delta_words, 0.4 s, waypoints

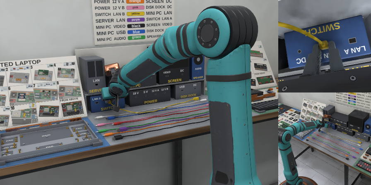R -152 357 1300, -33 55 76, -92 0 -40, 16. Camera 415, -1 24 97, 100 4 0

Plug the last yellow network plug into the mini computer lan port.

R right 2 up 3 near 4 tipaway 0 open 13
